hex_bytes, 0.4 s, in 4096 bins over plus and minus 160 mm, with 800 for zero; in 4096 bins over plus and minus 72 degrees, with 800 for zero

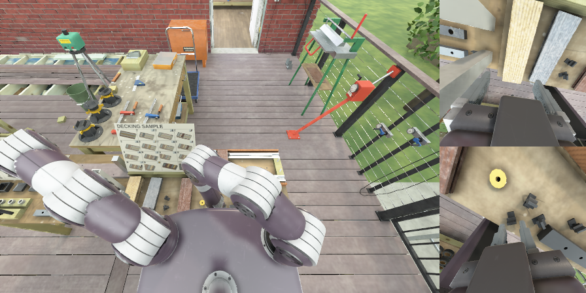R -22 884 193, 0 100 0, 70 0 71, 30. L -501 783 234, 0 100 1, 100 0 3, 94. Base. Head 0 55. Camera 926, 0 82 57, 100 0 0

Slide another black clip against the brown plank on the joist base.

7FD7FD8A8800800800AEB800800800800800800005800800800800800
